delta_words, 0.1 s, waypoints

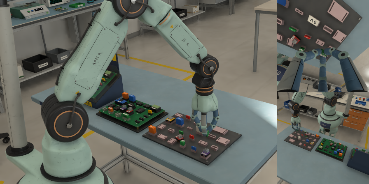R 179 668 1056, 1 100 -1, 72 -1 -70, 10, tips 0 -13 146, 11 6 146, -12 6 146. Base. Camera 740, -4 43 90, 100 9 0

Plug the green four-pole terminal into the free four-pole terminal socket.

R left 129 up 13 away 101 tipaway 0 close 10t500514492i481491488m520490487 B500500500
